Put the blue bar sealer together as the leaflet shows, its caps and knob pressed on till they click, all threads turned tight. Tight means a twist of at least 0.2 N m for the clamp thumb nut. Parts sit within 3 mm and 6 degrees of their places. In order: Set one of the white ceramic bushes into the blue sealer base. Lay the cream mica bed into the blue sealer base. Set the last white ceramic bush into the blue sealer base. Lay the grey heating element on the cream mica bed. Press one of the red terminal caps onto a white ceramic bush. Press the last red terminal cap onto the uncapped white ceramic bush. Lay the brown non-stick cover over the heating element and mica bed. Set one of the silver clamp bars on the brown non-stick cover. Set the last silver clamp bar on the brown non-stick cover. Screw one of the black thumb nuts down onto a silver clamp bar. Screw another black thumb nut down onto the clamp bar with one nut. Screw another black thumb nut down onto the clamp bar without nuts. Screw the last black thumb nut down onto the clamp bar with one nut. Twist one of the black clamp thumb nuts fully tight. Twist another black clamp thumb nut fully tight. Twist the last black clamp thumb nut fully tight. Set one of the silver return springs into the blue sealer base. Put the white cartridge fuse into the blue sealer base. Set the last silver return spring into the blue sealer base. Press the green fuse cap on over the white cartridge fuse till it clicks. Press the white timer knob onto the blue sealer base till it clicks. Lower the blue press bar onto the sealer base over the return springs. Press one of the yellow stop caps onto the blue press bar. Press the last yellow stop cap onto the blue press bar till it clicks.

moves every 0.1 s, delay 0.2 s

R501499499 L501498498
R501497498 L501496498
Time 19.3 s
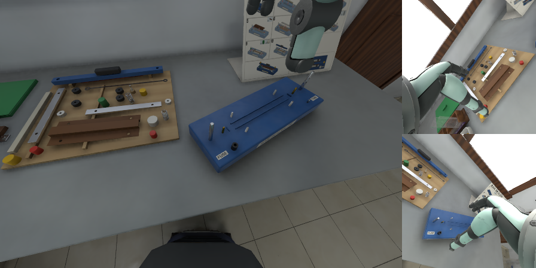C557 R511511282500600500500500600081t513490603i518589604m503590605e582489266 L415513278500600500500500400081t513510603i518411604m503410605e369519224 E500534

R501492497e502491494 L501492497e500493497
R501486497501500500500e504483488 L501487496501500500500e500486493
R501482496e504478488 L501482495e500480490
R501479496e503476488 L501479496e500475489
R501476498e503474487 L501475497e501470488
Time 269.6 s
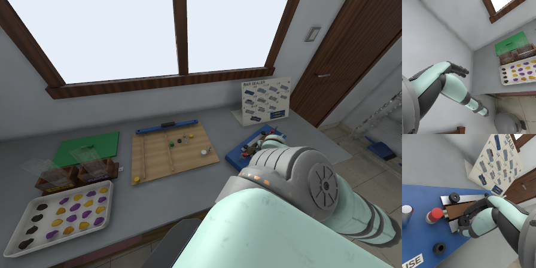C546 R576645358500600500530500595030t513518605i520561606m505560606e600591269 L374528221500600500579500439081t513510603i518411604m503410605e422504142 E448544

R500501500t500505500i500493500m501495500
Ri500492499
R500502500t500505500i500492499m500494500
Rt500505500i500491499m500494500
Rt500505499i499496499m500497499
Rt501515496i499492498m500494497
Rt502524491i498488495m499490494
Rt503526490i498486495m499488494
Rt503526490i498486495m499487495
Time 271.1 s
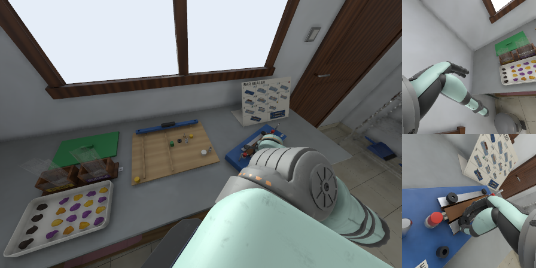C546 R576645358500600501546500589017t510524604i522553605m505554605e598595269 L374528221500600500579500439081t513510603i518411604m503410605e422504142 E448544

R501501500500515500500
R501501499499512500500t511525490m500487494
R501501499499511500500
R501500500499510500500
R501500500499510500500t513524490i496487495
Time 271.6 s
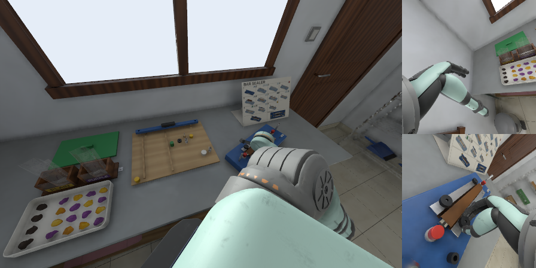C546 R576646358500600500570500571016t507525604i522553605m506555605e590605272 L374528221500600500579500439081t513510603i518411604m503410605e422504142 E448544

R501501499500510500500
R500500499500510500500t515525490
R500500499500510500500
R501500499500510500500
R500500499499510500500t516525490
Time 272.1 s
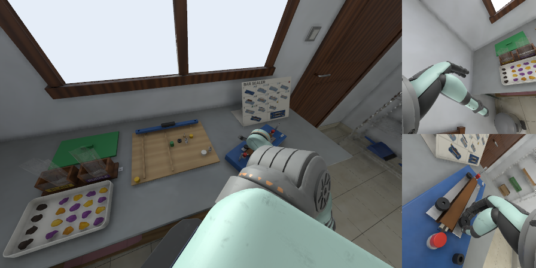C546 R576646358500600500581500558016t506525603i521552605m506555605e584611274 L374528221500600500579500439081t513510603i518411604m503410605e422504142 E448544

R500500499499510500500e488509507
R500500499500510500500t517525490m498486494
R500500500500510499500
R500500499500509500500t518526489
R500500499500505500500
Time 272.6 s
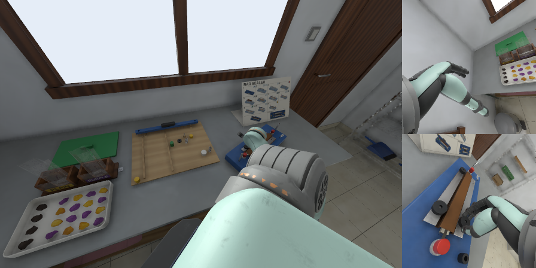C546 R576646358500600500590500544017t507524603i521553605m506554605e577616277 L374528221500600500579500439081t513510603i518411604m503410605e422504142 E448544

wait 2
Rt510513497i498493498m500493498
Rt499500500i500499500m500499500
Rt500499500i500501500m500501500
Rt501498500i500502500m500502500
R500500500t502498500i500502500m500502500
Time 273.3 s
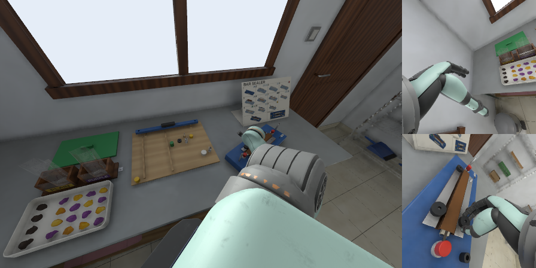C546 R576646358500600500592500539018t507524604i521554606m505555606e574618278 L374528221500600500579500439081t513510603i518411604m503410605e422504142 E448544

Rt502497500i500503500m500503500
Rt503491500i500509499m500508499
Rt505491501i499509500m500507500
Rt504494501i499506500m500505500
hold
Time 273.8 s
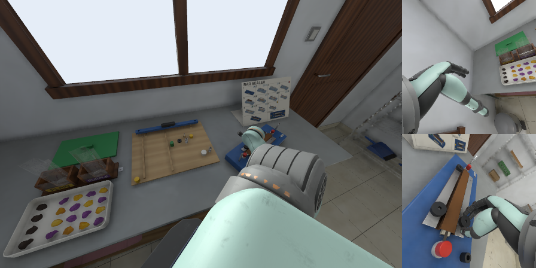C546 R576646358500600500592500538027t508520604i521558605m505559605e574619279 L374528221500600500579500439081t513510603i518411604m503410605e422504142 E448544

Rt502500500
Rt501501500
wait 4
R500498500
hold
R500495500
R500489500
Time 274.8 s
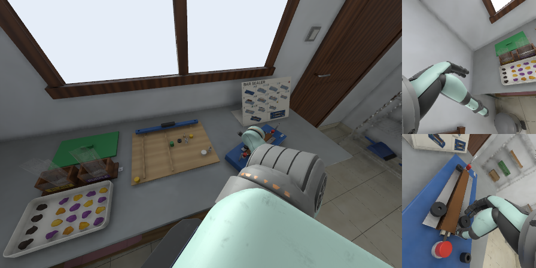C546 R576646358500600500592500538037t512514605i520564605m505564605e574619279 L374528221500600500579500439081t513510603i518411604m503410605e422504142 E448544

R492484502500498500500
R478483506500495500500e487507512
R465487509500492500500e483508516
R455494513500489500500e481508518
R450499514500488500500e480507519
